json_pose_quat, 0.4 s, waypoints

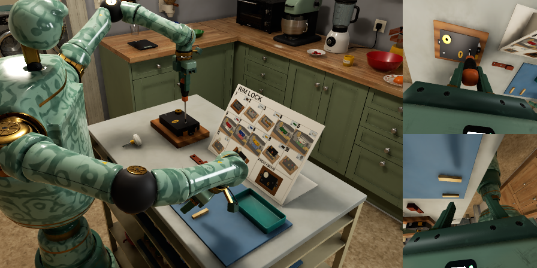R 460 -140 99, -47 34 -82, -58 -82 -1, 70. L 463 399 240, 0 -1 -100, 49 -87 0, 28. Base. Camera 421 -904 797, 7 85 -52, 100 -8 0
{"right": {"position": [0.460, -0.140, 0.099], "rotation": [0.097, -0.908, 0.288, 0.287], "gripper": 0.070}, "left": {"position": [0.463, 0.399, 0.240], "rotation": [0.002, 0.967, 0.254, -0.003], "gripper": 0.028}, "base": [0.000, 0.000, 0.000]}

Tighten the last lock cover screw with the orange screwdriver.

{"right": {"position": [0.460, -0.141, 0.099]}, "left": {"position": [0.465, 0.399, 0.240], "rotation": [0.001, 0.754, 0.656, -0.007], "gripper": 0.000}}
